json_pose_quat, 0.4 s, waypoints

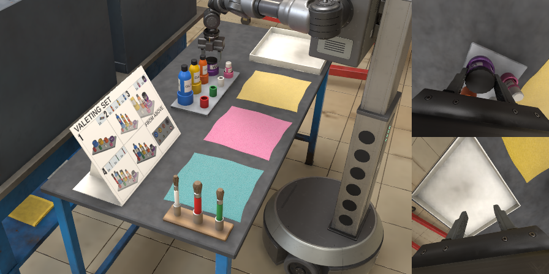R 393 -332 192, 0 0 -100, 35 94 0, 59. L 622 6 69, 0 0 -100, -96 -29 0, 57. Base. Camera -335 1678 1110, 40 -69 -60, -86 -51 0
{"right": {"position": [0.393, -0.332, 0.192], "rotation": [0.001, 0.176, 0.984, 0.001], "gripper": 0.059}, "left": {"position": [0.622, 0.006, 0.069], "rotation": [0.000, -0.802, 0.597, -0.001], "gripper": 0.057}, "base": [0.000, 0.000, 0.000]}

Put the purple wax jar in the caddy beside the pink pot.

{"left": {"position": [0.621, 0.006, 0.064], "gripper": 0.052}}
